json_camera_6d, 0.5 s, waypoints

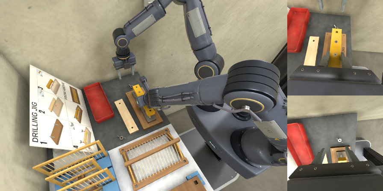R -97 -117 874, 2 62 78, 91 -33 25, 66. L -2 18 811, -25 5 97, 91 -33 25, 36. Base. Camera 1530, -2 -62 -78
{"right": {"position": [-0.097, -0.117, 0.874], "rotation": [-0.415, -0.706, 0.574, 0.910, -0.334, 0.247], "gripper": 0.066}, "left": {"position": [-0.002, 0.018, 0.811], "rotation": [-0.336, -0.941, -0.040, 0.909, -0.335, 0.250], "gripper": 0.036}, "base": [0.000, 0.000, 0.000]}

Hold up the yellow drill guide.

{"right": {"position": [-0.090, -0.108, 0.869], "rotation": [-0.415, -0.731, 0.541, 0.910, -0.338, 0.242], "gripper": 0.066}, "left": {"position": [0.025, 0.035, 0.735], "rotation": [-0.336, -0.941, -0.044, 0.909, -0.336, 0.248], "gripper": 0.026}, "base": [0.000, 0.000, 0.000]}
